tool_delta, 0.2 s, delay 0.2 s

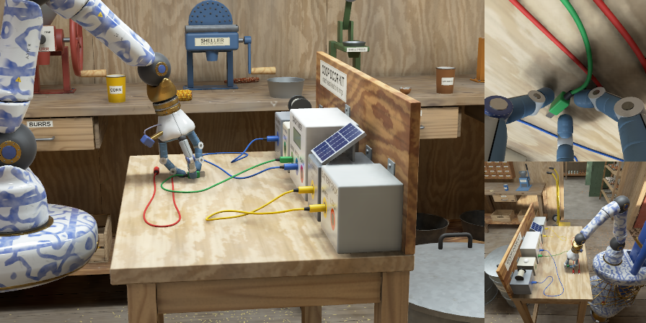R -128 457 1817, 28 96 9, -34 2 94, 26, tips 0 -22 146, 16 10 145, -19 11 146. Base. Camera 474, 0 23 97, 100 1 0

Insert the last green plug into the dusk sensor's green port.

R500500506500500500474t500517493i483489492m521488489 B500500500
